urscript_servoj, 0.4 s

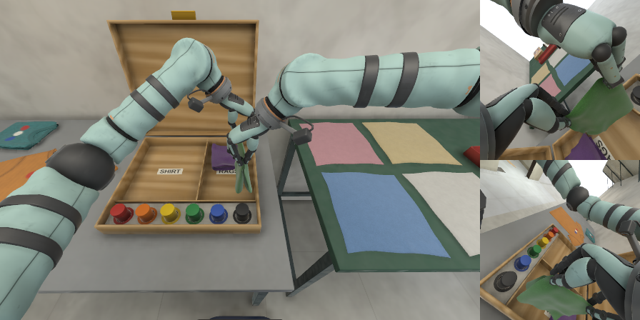R joints 115 55 -90 103 139 -53 -13, 472 -5 204, 0 0 -100, 4 100 0, 0, tips 11 32 105, 19 42 106, 3 43 106. L joints 86 29 -38 72 120 -102 0, 573 -5 204, 0 0 -100, -6 100 0, 2, tips 11 -28 105, 17 -42 105, 4 -43 105. Torso joints 189. Base. Head 0 35. Camera 184 0 507, 69 0 -72, 0 -100 0
servoj([2.0058, 0.9635, -1.5780, 1.7958, 2.4278, -0.9258, -0.2254]) # right
rq_move(255) # right
set_thumb([0.011, 0.032, 0.105]) # right
set_index([0.019, 0.042, 0.106]) # right
set_middle([0.003, 0.043, 0.106]) # right
servoj([1.5030, 0.5137, -0.6658, 1.2536, 2.0968, -1.7802, -0.0073]) # left
rq_move(250) # left
set_thumb([0.011, -0.028, 0.105]) # left
set_index([0.017, -0.042, 0.105]) # left
set_middle([0.004, -0.043, 0.105]) # left
set_torso([0.189])
set_base([0.000, 0.000, 0.0000])
set_head([0.0006, 0.6121])

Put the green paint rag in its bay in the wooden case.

servoj([1.9563, 0.9572, -1.5802, 1.7772, 2.3982, -0.9108, -0.2608]) # right
set_thumb([0.014, 0.048, 0.100]) # right
set_index([0.017, 0.034, 0.102]) # right
set_middle([0.004, 0.037, 0.103]) # right
servoj([1.4858, 0.4765, -0.6685, 1.2035, 2.0472, -1.7478, -0.0624]) # left
rq_move(255) # left
set_thumb([0.013, -0.043, 0.100]) # left
set_index([0.017, -0.034, 0.102]) # left
set_middle([0.004, -0.040, 0.104]) # left
set_base([0.000, 0.000, -0.0001])
set_head([0.0031, 0.6122])
